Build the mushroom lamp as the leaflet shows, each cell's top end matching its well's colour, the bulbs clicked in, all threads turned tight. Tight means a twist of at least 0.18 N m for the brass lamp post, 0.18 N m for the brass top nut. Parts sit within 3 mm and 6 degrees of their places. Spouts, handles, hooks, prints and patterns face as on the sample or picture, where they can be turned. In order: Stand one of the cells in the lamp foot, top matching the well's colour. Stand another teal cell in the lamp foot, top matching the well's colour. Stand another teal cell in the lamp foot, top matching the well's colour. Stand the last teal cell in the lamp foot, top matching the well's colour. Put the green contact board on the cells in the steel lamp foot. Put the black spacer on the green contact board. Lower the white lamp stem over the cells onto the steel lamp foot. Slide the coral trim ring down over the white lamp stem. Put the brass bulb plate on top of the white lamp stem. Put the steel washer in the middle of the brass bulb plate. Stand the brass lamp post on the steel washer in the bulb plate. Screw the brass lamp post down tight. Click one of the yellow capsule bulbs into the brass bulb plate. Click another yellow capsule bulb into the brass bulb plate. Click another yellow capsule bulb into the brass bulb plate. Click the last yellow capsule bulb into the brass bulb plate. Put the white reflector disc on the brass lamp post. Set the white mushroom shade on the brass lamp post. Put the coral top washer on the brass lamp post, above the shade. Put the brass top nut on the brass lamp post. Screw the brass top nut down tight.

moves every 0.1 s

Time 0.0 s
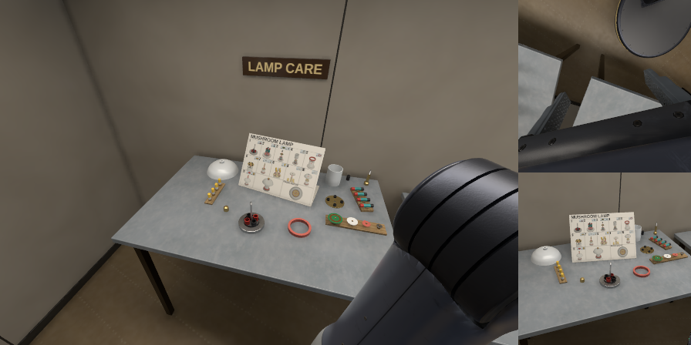C534 R618616306500600500409501459110e541530282 E475534

R499500500500500500460
R495503507500497501460
R489507517499492501460
R483512528498487502460
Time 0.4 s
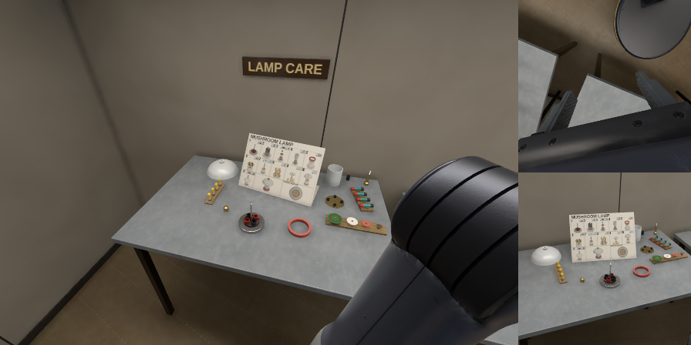C534 R615618311499600499412499452084e541530282 E475534

R478515536498484503460
R476516539498483504460
R475517540498482504460
R476517540499482504467
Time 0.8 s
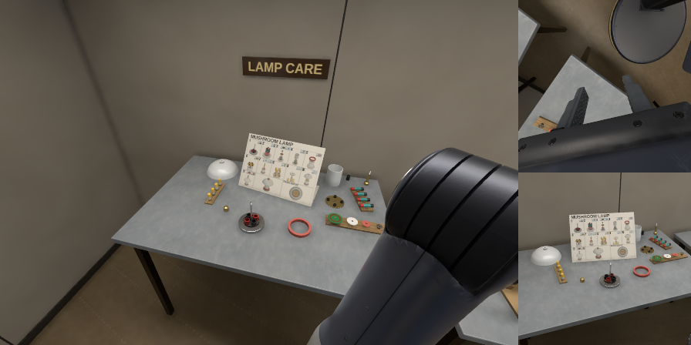C534 R605626328494600495428492431048e543532288 E475534

R475517540499482505500
R476516539499483505500
R476516539500483505500
R475517540500482505500
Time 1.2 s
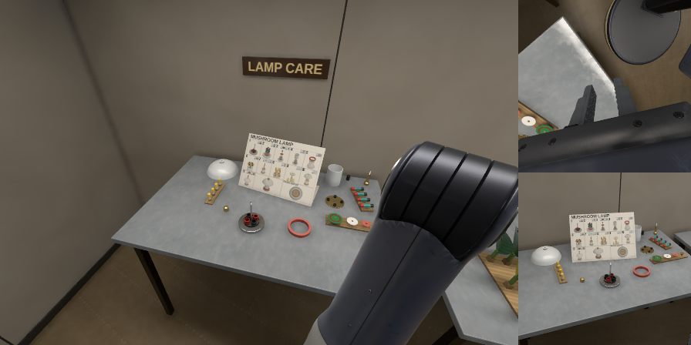C534 R594633345489599491449487415028e546534298 E475534

R476516539500482505500
R475517540500482505500
R476516539501483505500
R475517540501483506500
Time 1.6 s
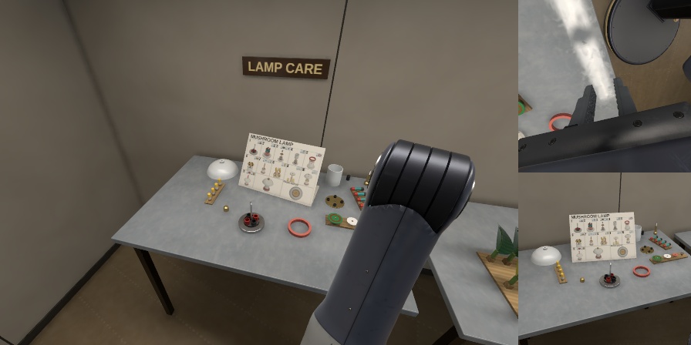C534 R584641362484598487475484404028e548540310 E475534

R476516539501483506500
R476516539501483506500
R476516539501483506500
R475517540502483507500
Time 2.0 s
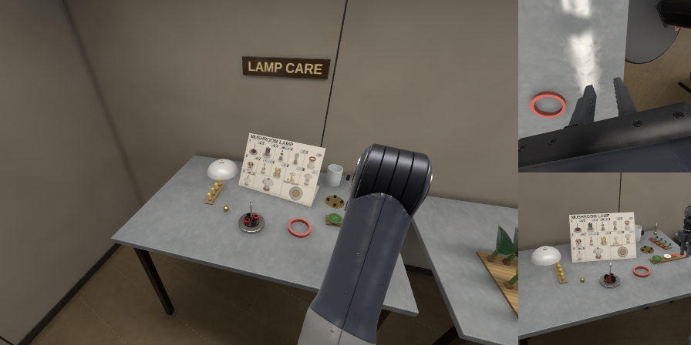C534 R573648380479596483503483401028e549548324 E475534

R475517540502483507500
R476516539502483507500
R476516539502483507500
R476516539503483507500
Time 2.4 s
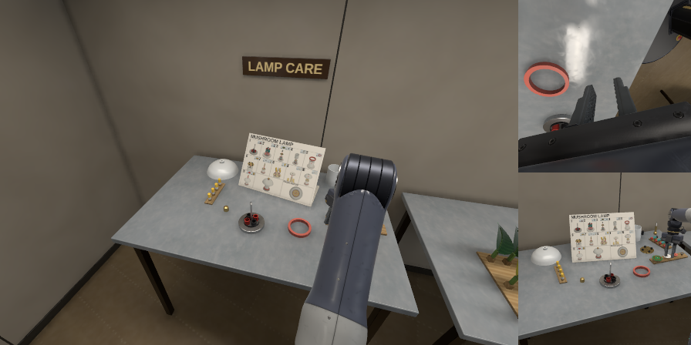C534 R563655397474594479529487405028e548560338 E475534

R475517539503483507500
R475517539503484507500
R476516539503484508500
R479514535503486507500
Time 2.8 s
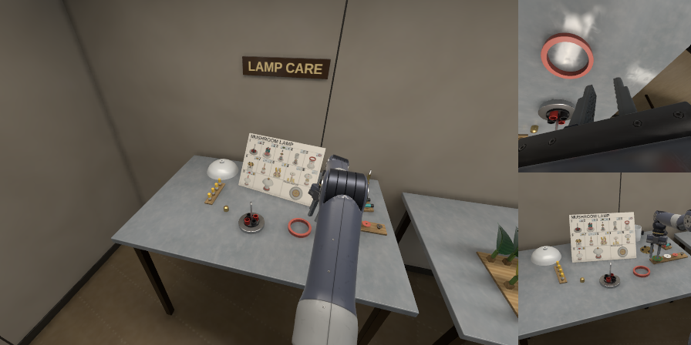C534 R553663414469592476553495415028e546577351 E475534

R482512529503488506500
R488507518502492504500
hold
R500499500
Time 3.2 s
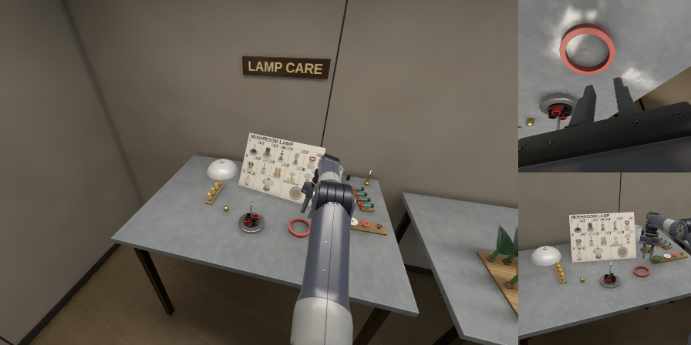C534 R549666421468591475561500421028e544590357 E475534

hold
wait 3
R500498499
hold
hold
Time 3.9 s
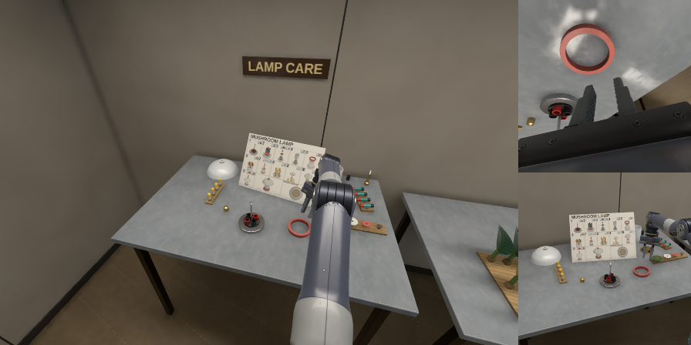C534 R549665421468591475561500421028e544589357 E475534

R500499498
B503500497
B510500489
B521500477
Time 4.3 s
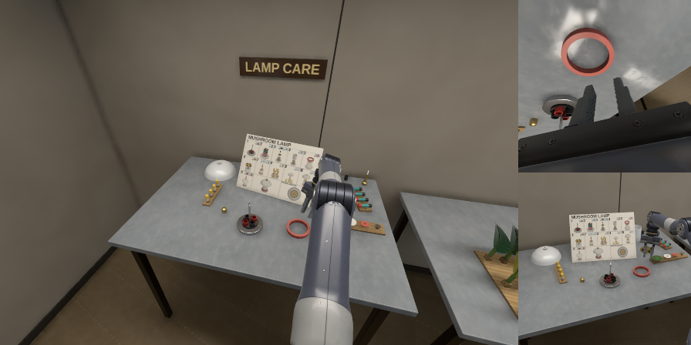C534 R549665421468591475561500421028e544589357 E475534

B532499465
B542498455
B549498447
B556497439
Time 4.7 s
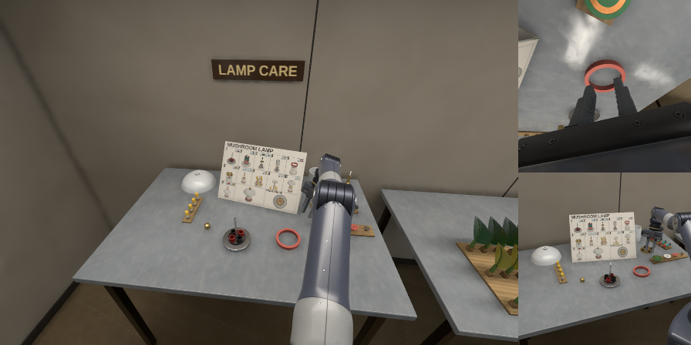C534 R549665421468591475561500421028e544589355 E475534

B561496433
B565495429
B567495425
B566496427
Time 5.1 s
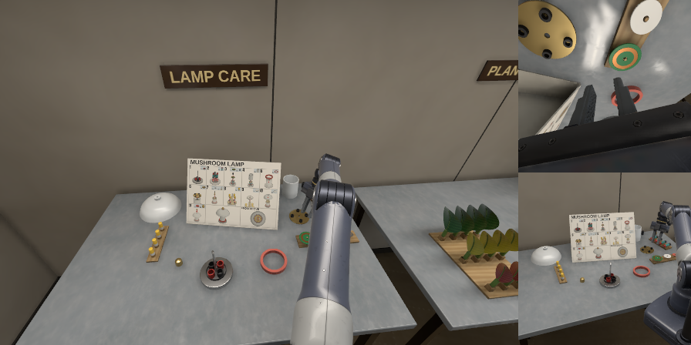C534 R549665421468591475561500421028e543589354 E475534

B566496427
B562496432
B558496436
B551497444
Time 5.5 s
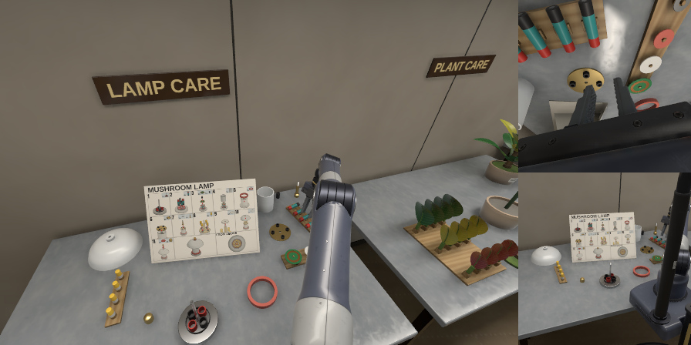C534 R549665420468591475561500421028e544589354 E475534

B543498453
B535499461
B525500472
B514500485
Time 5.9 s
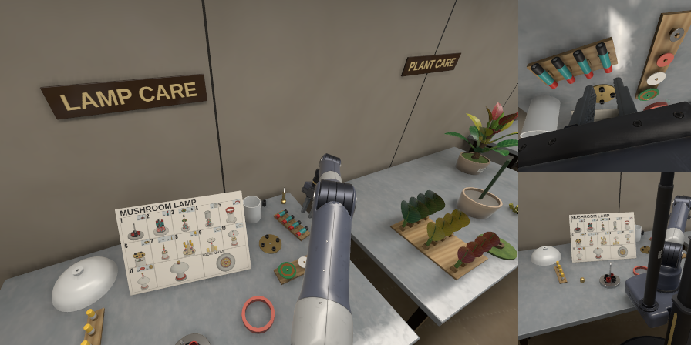C534 R549665420468591475561500421028e545589356 E475534

hold
R500499499
hold
hold
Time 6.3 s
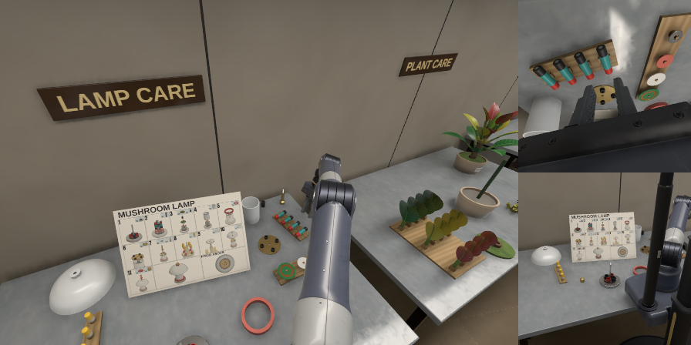C534 R549665421468591475561500421028e545589357 E475534

R500510498
R500520497
R501529496
R501532496501500500500
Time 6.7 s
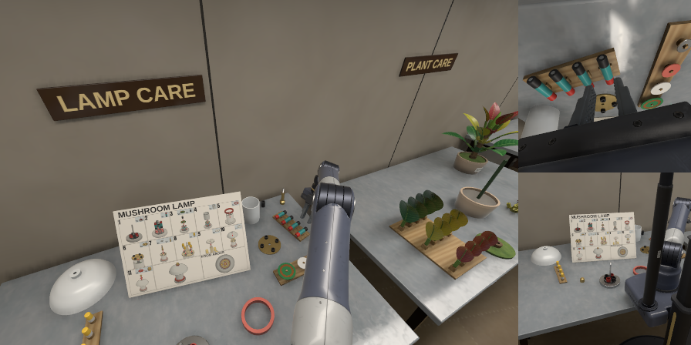C534 R549675420468591475561500421028e545592358 E475534

R501532497
R500528498
R500522498
R500514499
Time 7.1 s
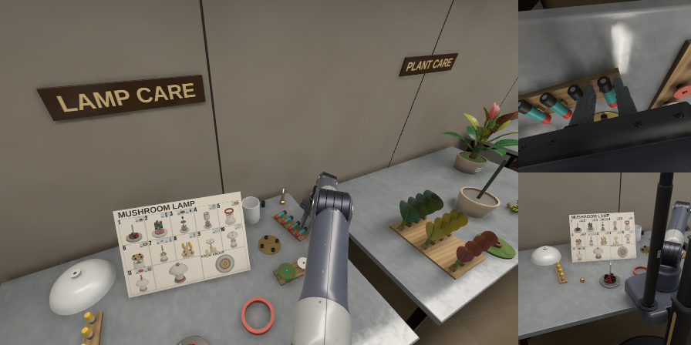C534 R549686419468591475561500421028e546598359 E475534

R500506499
hold
hold
R499499499500500500471
hold
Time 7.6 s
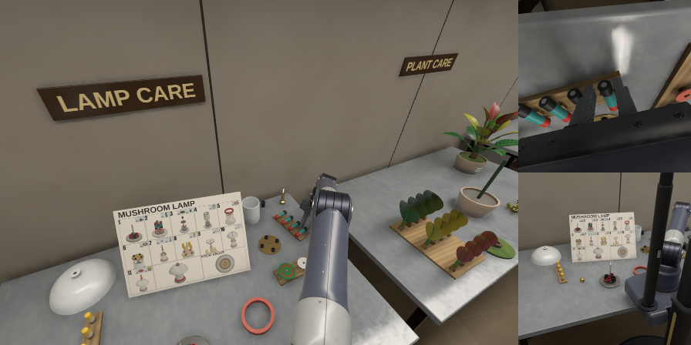C534 R549687419468591475561500421028e546599360 E475534

hold
hold
hold
hold
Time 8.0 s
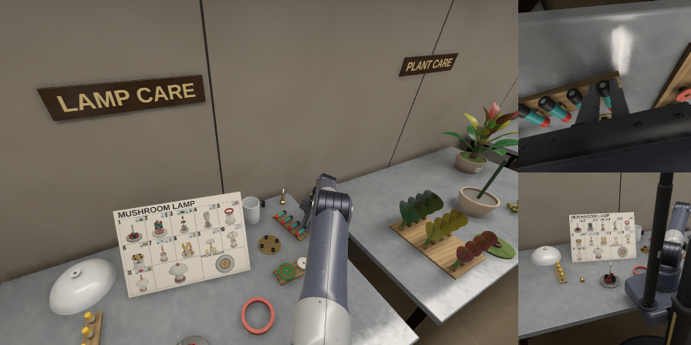C534 R549687419468591475561500421017e546599360 E475534

hold
hold
R500495499
R500487499
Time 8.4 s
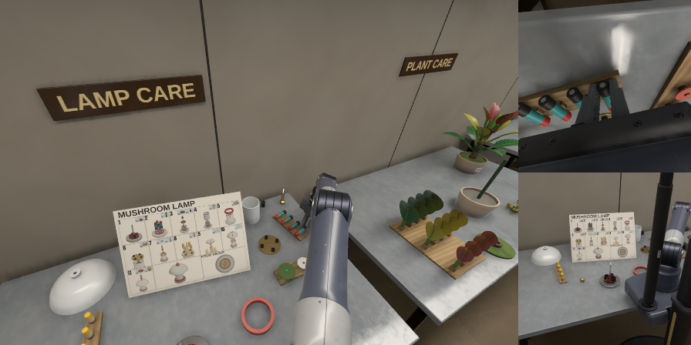C534 R549686419468591475561500421017e546598360 E475534

R498481496499501499500
R495480492497503498500
R489483485494506496500
R482487476491509493500
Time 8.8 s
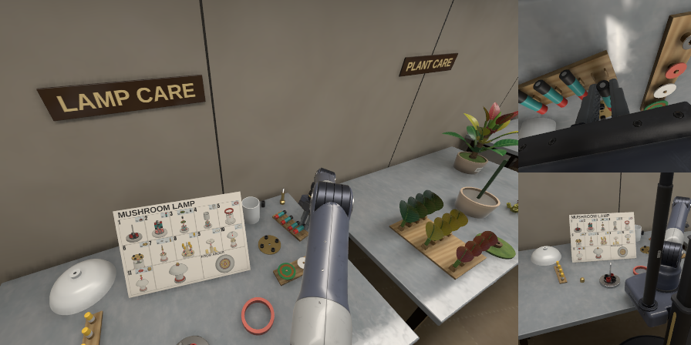C534 R546679415470591472555492417017e544591358 E475534

R478490471490511491500
R478491470490512490500
R477491469489512490500
R477491469489512490500
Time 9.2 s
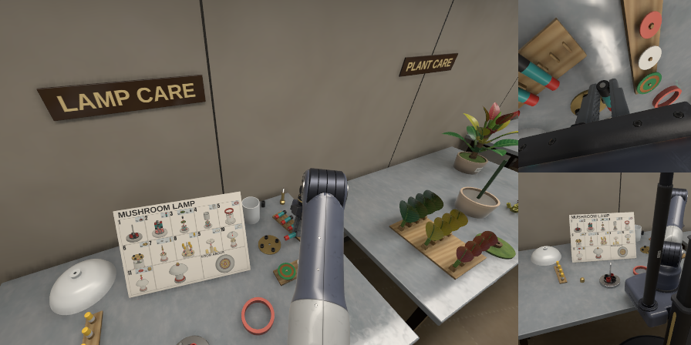C534 R536676402477590462537472411017e536578354 E475534

R478491470490512490500
R478491470491512489500
R478492471491511488500
R477492470491511488500
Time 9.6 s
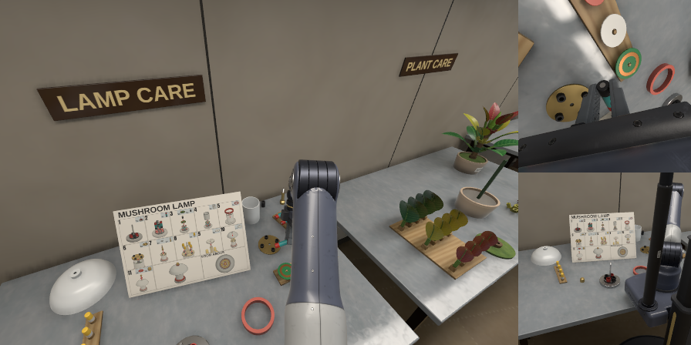C534 R526672390485587453515455412017e529570351 E475534

R478492470491512488500
R479493471491512488500
R478493470491511488500
R478493470492511488500
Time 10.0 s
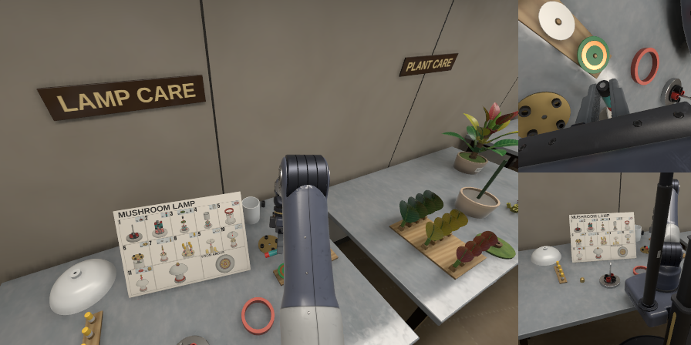C534 R516669377492583444491444418017e522564347 E475534

R478493470492511487500
R478494471493510486500
R477495470493510486500
R478494471493510487500
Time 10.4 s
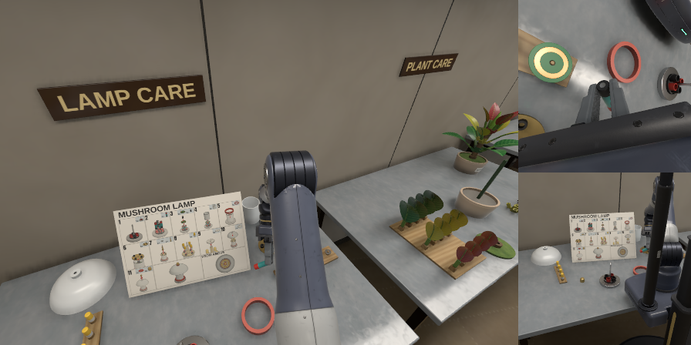C534 R506667365499577436466440428017e514560344 E475534

R478495471493510486500
R478495470493510485500
R478496471494510485500
R478496471494510485500
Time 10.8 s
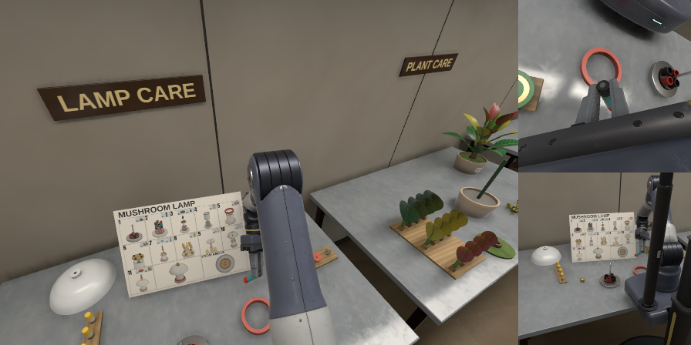C534 R496666352505570429443444440017e506559342 E475534

R478496471494509485500
R478496470494509485500
R478497470495508485500
R478497471495508484500
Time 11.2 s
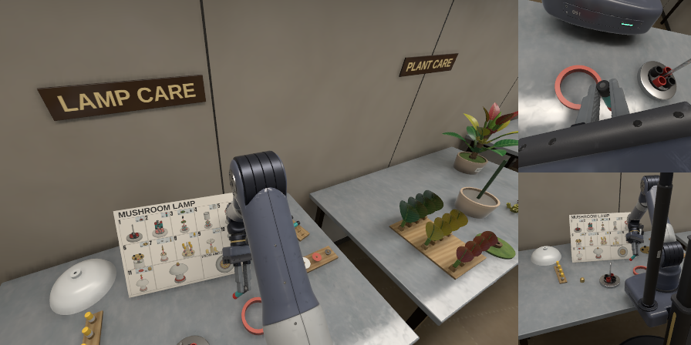C534 R487664339511562422424455453017e498559339 E475534

R478498472495508484500
R478498471495508483500
R478498470496507483500
R478498471496507483500
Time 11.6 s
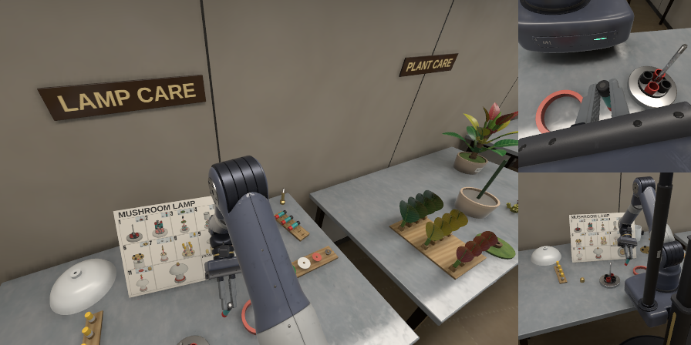C534 R477664327517553417410474465017e489560337 E475534

R478498471496507483500
R478498471496506483500
R480498474497505485500
R483498478497504487500
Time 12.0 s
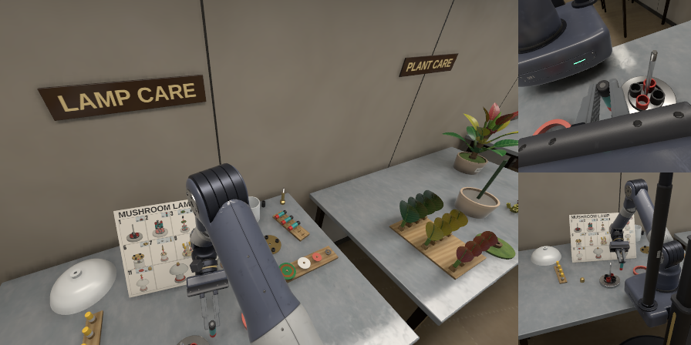C534 R467663316522544413404495473017e479563334 E475534

R489499485498503491500
hold
R500499499
hold
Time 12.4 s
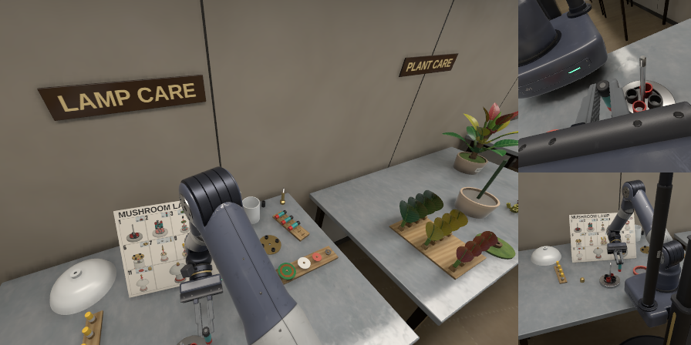C534 R465663313523541412403500475017e476564332 E475534

hold
hold
hold
R502500500
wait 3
R490499503500499500500
